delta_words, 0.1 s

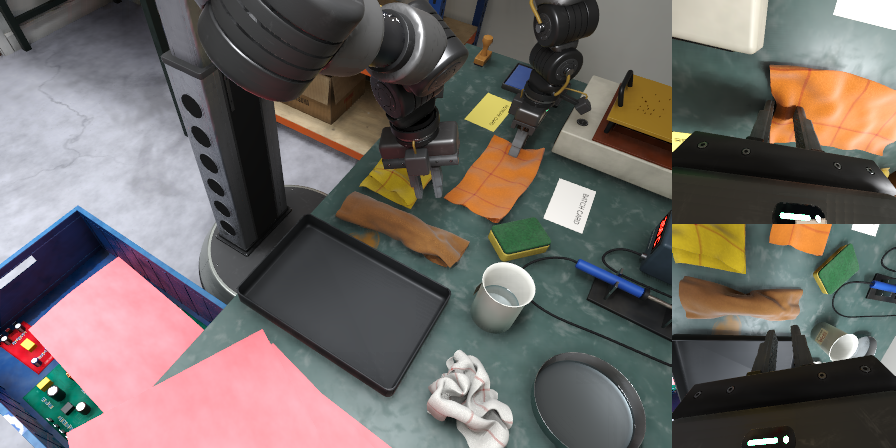R 152 577 519, 28 96 -4, 94 -28 -19, 20. L 404 726 778, -6 99 -8, -56 -11 -82, 28. Base. Camera 741, 0 79 61, 100 0 0

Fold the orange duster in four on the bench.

R right 1 near 1 L left 4 down 2 near 4 tipnear 1 cw 1 tipleft 1 close 3 B500500500
